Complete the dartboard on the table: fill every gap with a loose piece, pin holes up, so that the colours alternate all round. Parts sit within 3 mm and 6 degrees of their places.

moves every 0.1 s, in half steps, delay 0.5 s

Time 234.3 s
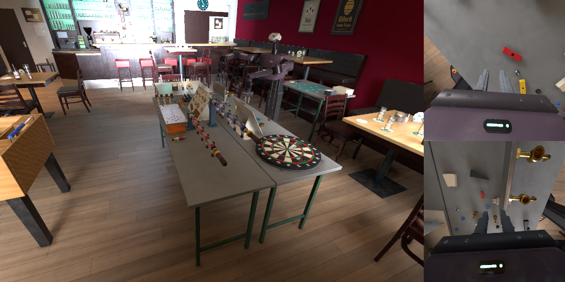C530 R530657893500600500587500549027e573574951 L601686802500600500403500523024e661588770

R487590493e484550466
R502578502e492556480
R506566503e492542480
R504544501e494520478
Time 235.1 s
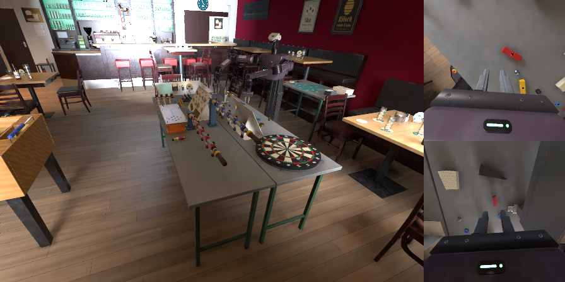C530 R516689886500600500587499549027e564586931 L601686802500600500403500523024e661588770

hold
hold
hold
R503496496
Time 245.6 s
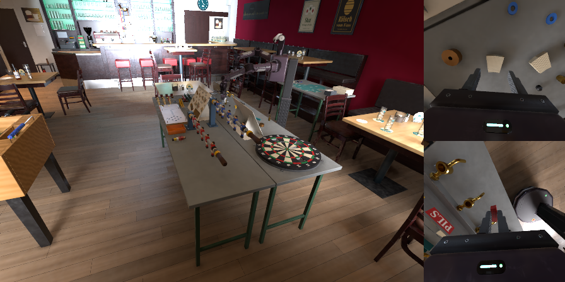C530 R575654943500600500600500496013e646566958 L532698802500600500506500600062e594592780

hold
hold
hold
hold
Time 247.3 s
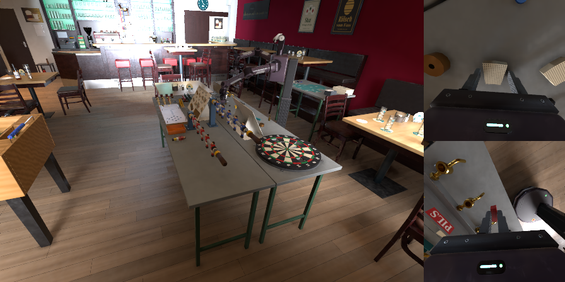C530 R574654943500600500600500496013e646566958 L532710802500600500506500600062e594599785

L504498501500500500490
hold
L504498501500500500500
hold
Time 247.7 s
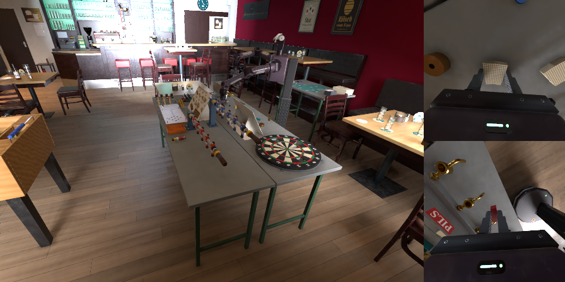C530 R575654943500600500600500496013e646566958 L532710802500600500506500600047e594599784

hold
hold
R511500476500490500500 L504474501
R520508449500478500500 L504446501
R532536419502466500500e485504485 L504414499
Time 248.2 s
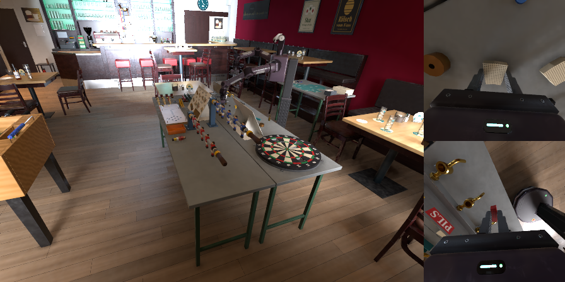C530 R574654943500600500600500496013e646566958 L532710802500600500506500600047e594599785

R539568393500456500500 L510396502500496500500
R543588382500450500500 L527388517500474500500
R543594382500450500500 L552390539500450498500
R541586386498450500500 L574390559500430498500e520454461
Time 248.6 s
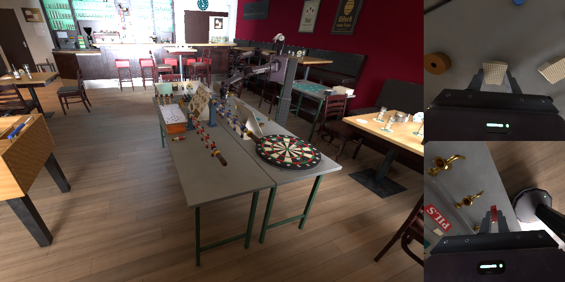C530 R576655937500600500600500504013e646566958 L532705803500600500506500600047e594595782

R540574390498452500500 L590392570498414498500
R536552407500460502500 L594398573498410498500
R531534425500468502500 L590406572500412498500e507466497
R520520451500478500500 L578428562500424498500e502456511
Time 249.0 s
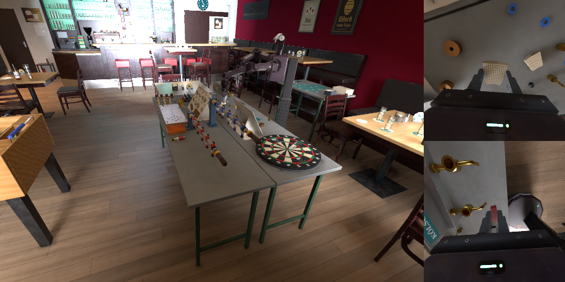C530 R585673913500600501592499539013e639572952 L537682806499600501487499599047e597583771

R508508479500490500500 L562458549500440498500e499460518
L541482532500462498500e497474518
R502500500 L518494514500484498500e495490513
hold
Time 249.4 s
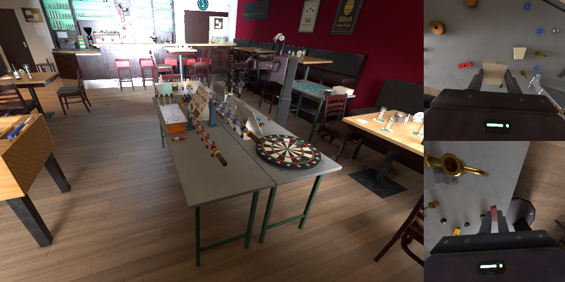C530 R592685891500600501575500566013e632578941 L556659822499600500430499571047e601575765

hold
hold
hold
L504498503
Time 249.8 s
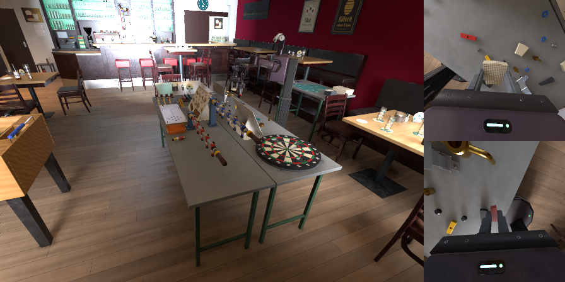C530 R593687888500600501572499569013e631579939 L565654829500600500411500546047e602569767

R499498504 L503498505
hold
hold
hold
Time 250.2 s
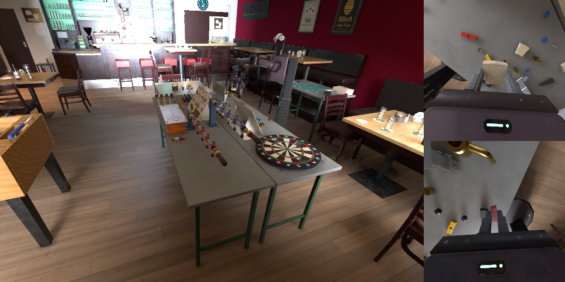C530 R593687888500600501572499569013e631579939 L565654828500600500411500546047e602569767

R504498501
B499503501
B498507504
B497512508
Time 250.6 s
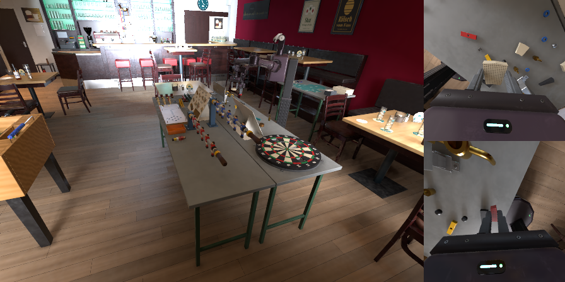C530 R592687889500600501572499569013e631579939 L564654829500600500412500547047e602569767

B496517511
B494521514
L503500496 B493525516
B492529519
B491533522
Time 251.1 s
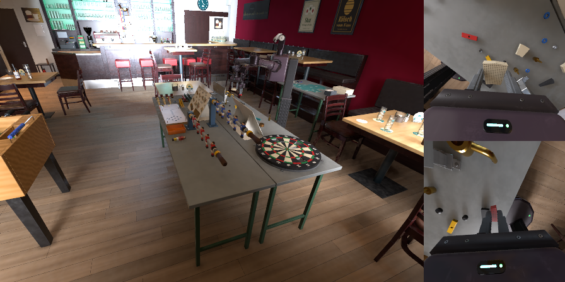C530 R592687885500600500571500570013e630579936 L565654825500600500411500546047e603569763

B489537525
B488541527
B487545529
B486548531
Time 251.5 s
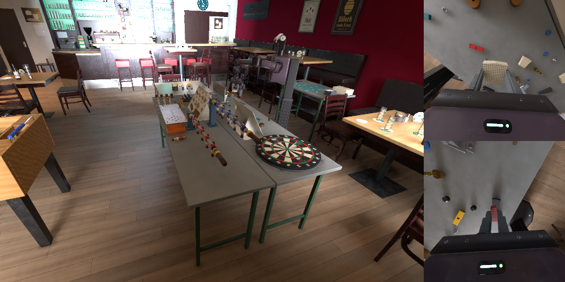C530 R590687868500600501568500573013e625579921 L566654807500600500409500541047e607569747

B485550533
B485552535
B484554536
B483557538
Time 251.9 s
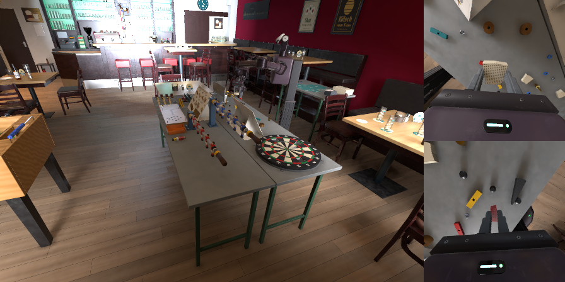C530 R589687840500600501562500579013e620579896 L570654777500600500406500533047e615569721

B482559539
B482560540
B482561541
B482562541
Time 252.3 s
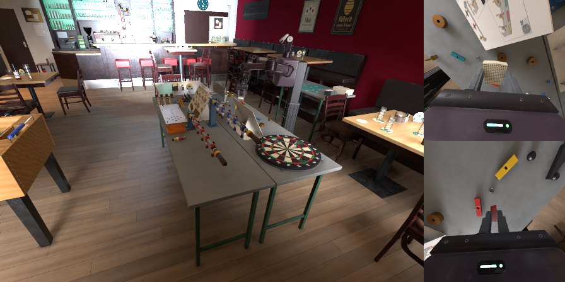C530 R591687800500600501552499586013e615579863 L579654735500600500402500522047e629569689

B481562541
B481562541
B481562541
B482561540
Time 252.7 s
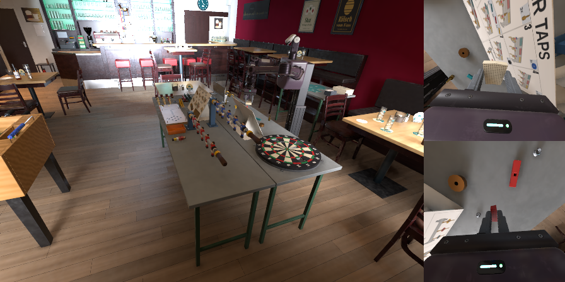C530 R597687764500600501542499591013e614579825 L593654698500600500401500511047e650569654

B482560540
B483559539
B483557538
B483555537
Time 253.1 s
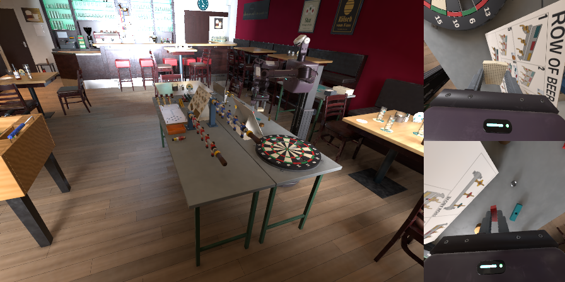C530 R611687718500600501529499596013e619579786 L616654652500600500400500497047e676569620

B484553535
B486551533
B486548531
B487544529
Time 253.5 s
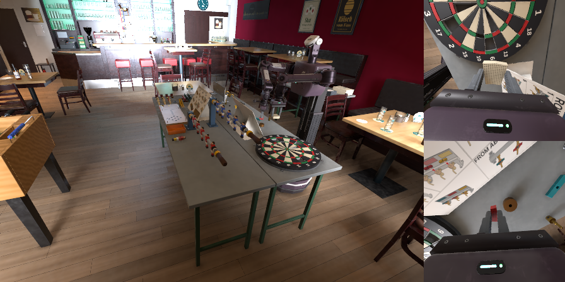C530 R625687685500600501519499598013e627579749 L637654620500600500401500486047e704569592

B488541527
B490538525
B491534522
B492529520
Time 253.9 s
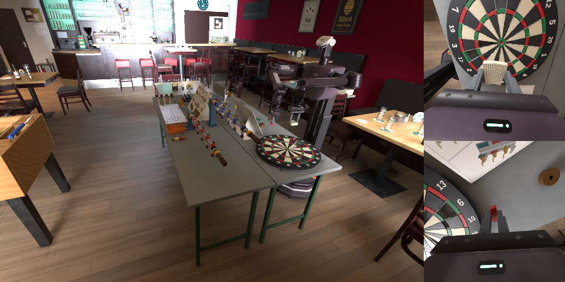C530 R645687652500600501507499600013e638579719 L665654588500600500403500475047e730569570

B492525517
B494522514
B496517511
B497512508
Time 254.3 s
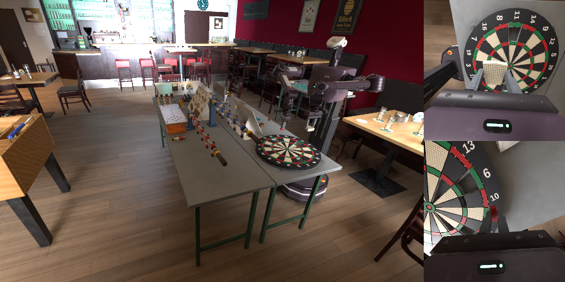C530 R658687633499600501501499600013e648579697 L682654572500600500405500469047e752569556

B498508505
hold
hold
hold
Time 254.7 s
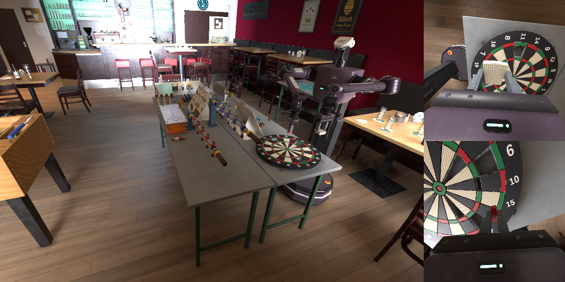C530 R668687621499600501496499600013e655579684 L695654560500600500407500464047e764569548

R480498496 L480522496e470496508
R456500487 L456550485e442500515
R429514478 L426570473e412522524
R413528475 L401584466e394540534
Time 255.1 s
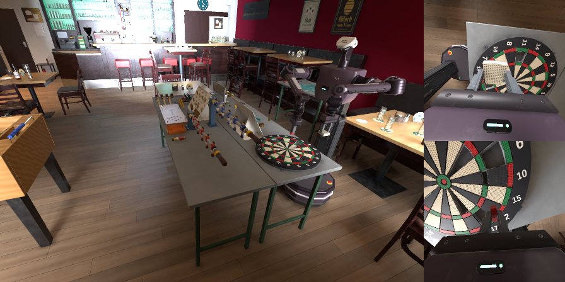C530 R669687619500600501495499600013e656579682 L696654559500600500407500464047e767569547

R432542483498500500500 L395588465e387558545
R465550493 L404586471e394572555
R490540500 L434586483e414570553
R499522504 L467584494
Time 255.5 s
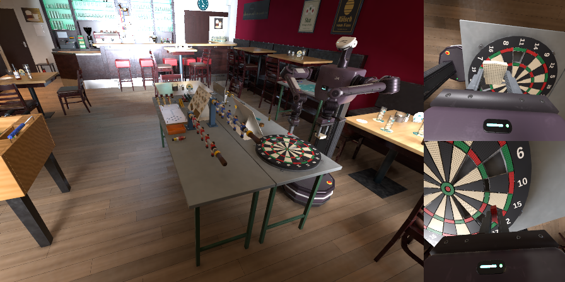C530 R660688616500600501495499600013e657580680 L687664556500600500407500464047e756570550

R503508505 L488574498
R504502503 L500562500
L502544502
L502528502
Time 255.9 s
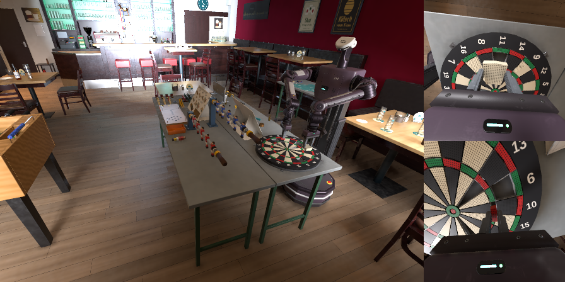C530 R650698613500600500495500600013e659587676 L666686549501600500407501464047e735583560

hold
L503500505
R502498502
hold
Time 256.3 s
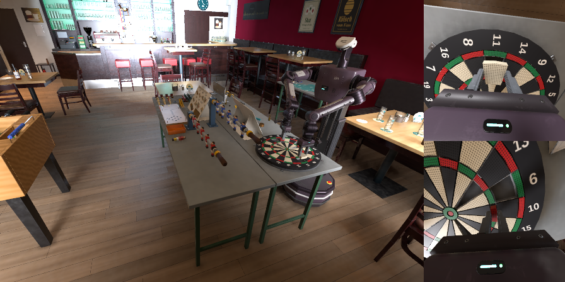C530 R650699613500600500495500600013e659588676 L665698548500600500407500464047e730593565

hold
L504498501
L506498501
R504498501 L506498499
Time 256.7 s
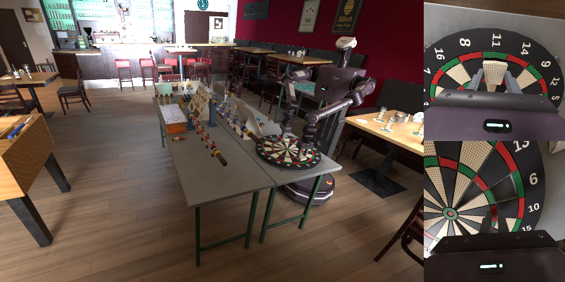C530 R650699613500600500495500600013e659588676 L665699548500600500407500464047e730594565

L506496499
R502500500
L504498503
hold
hold
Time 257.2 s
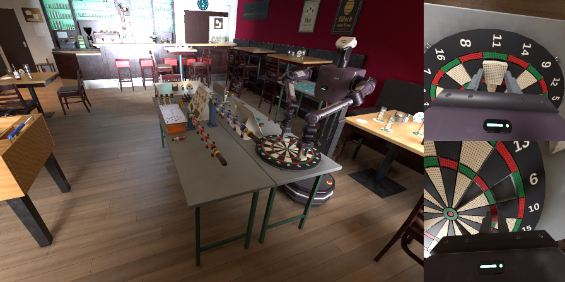C530 R650699613500600500495500600013e659588676 L665700548500600500407500464047e730594565

R501500504 L501500504
R501504504 L501506504
R501512504 L503512505
R502518502 L503516505
R502520502 L504516503
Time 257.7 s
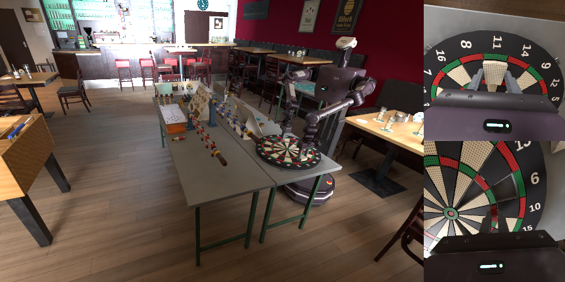C530 R650699613500600500495500600013e659588676 L665700548500600500407500464047e730594564

R502516502 L504514503
R501510504 L504510503
hold
hold
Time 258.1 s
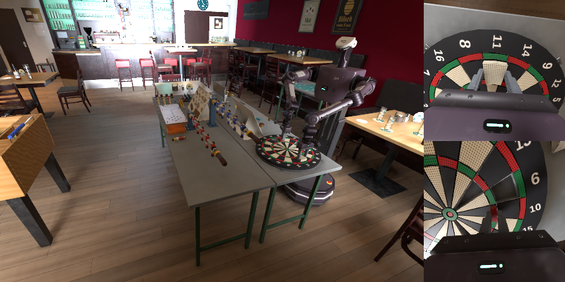C530 R650702613500600500495500600013e660590675 L665702548500600500407500464047e730596566

R502498502
hold
hold
hold
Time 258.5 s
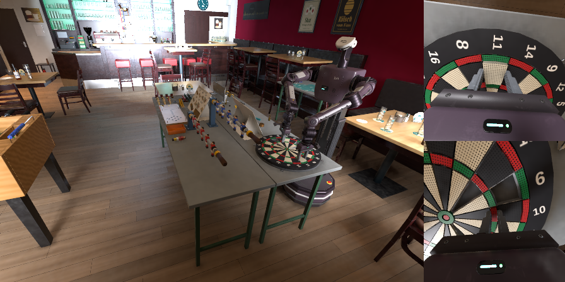C530 R650705613500600500495500600013e660592675 L665705548500600500407500464047e729598567

L503496505
hold
hold
R502498502500500500511 L504498503500502500511
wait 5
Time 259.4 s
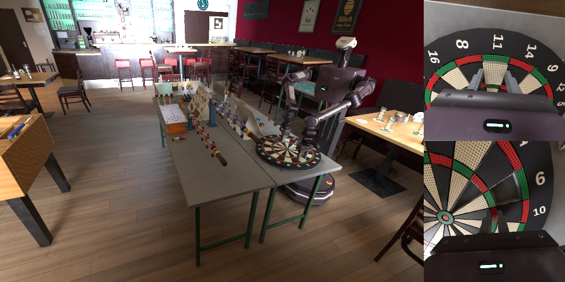C530 R650705613500600500495500600013e660592674 L665705548500600500407500464047e729598566

hold
hold
R499474504500500500514 L503478505500500500503
R490444508500498500500 L504456509500504500500
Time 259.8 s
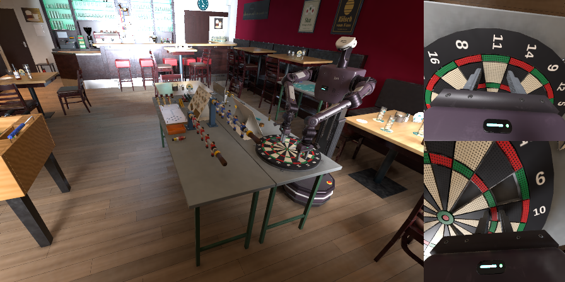C530 R650705613500600500495500600024e660592674 L665705548500600500407500464058e729598566

R461414525500492500500 L510430531498524500500
R430394544500484500500 L520418555498548500500
R405384557500480500500 L526432578500568500500
R396386563500478500500 L530460596500582498500e509448494
R408386555500478500500e494446540 L534482600500588498500e499460506
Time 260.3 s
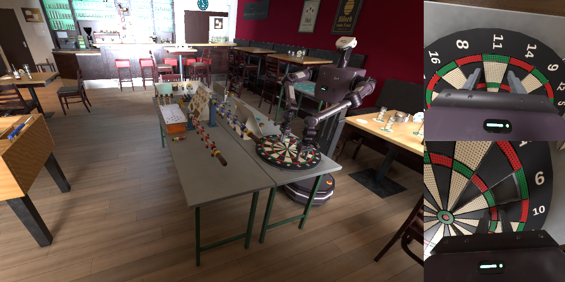C530 R650701613500600500495500600024e659588676 L665702548500600500406500465061e730594564

R426390545500482500500 L530494596500586498500e487472514
R461410525 L524500574500566500500
R488434508 L517500548500544500500
R502464500 L510498524502522500500
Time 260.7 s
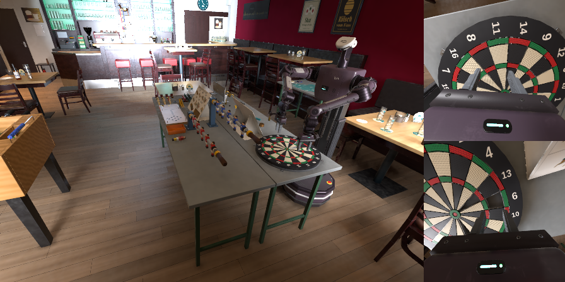C530 R633678623500600500483500598038e654572688 L669688561499600500400499505061e736581559

hold
L502500500
R502500502
hold
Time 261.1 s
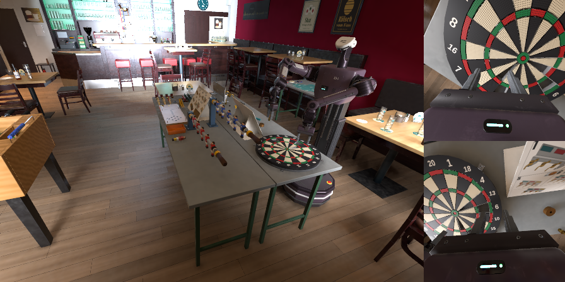C530 R620655630500600499472501596038e655562694 L675686581500600499420501561061e735575561

hold
hold
R504498503
hold
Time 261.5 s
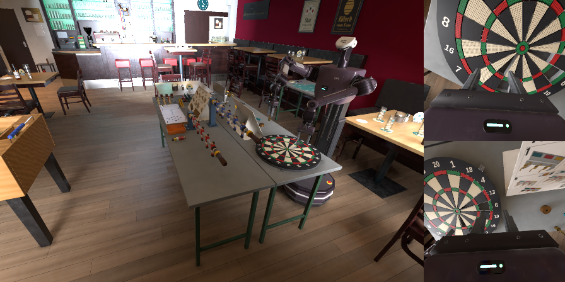C530 R620654630500600500473500596038e655562694 L675686581500600500422500563061e735575561

hold
hold
B500499500
R504498501 B500495500
B499490499
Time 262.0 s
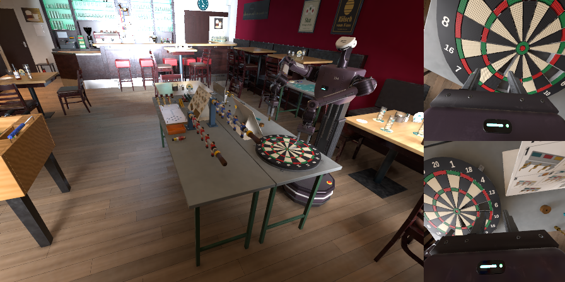C530 R620654630500600500473500596038e655562694 L675686581500600500422500563061e735575561

B499486499
B499483498
B500479498
B499476498
B499472498
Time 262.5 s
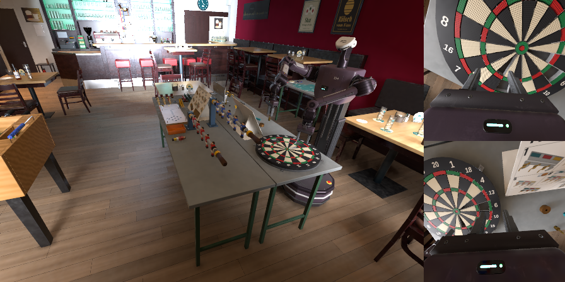C530 R619654631500600500473500596038e654561696 L675687583500600500422500563061e734575563

B499469497
B499465497
B498462496
B498458496
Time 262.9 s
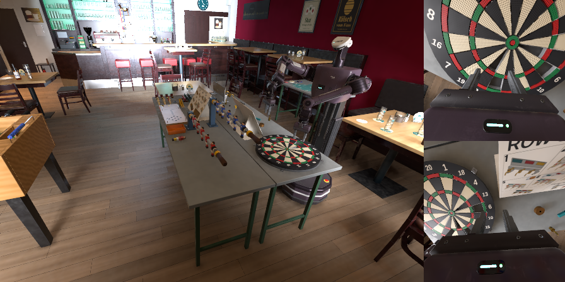C530 R614654642500600500473500596038e650561704 L669687593500600500422500563061e729575571

B498456496
B498453496
B498450496
B498447495
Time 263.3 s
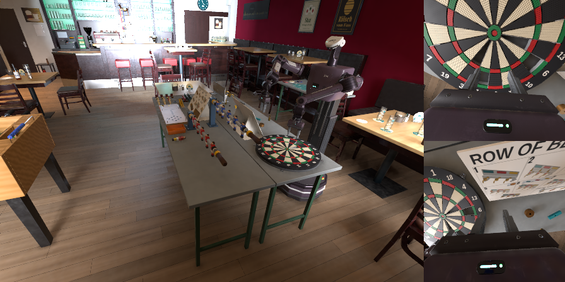C530 R607654655500600500474500597038e643561719 L661687605500600500423500564061e720575584

R501500504 B498445495
L501498504 B497443495
B497441495
B497439494
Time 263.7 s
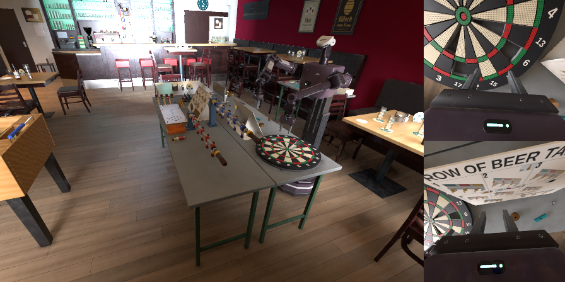C530 R597654676500600500475500597038e634561739 L651686625500600500424500565061e709575603

B498438494
B497436494
B497434494
B497433494
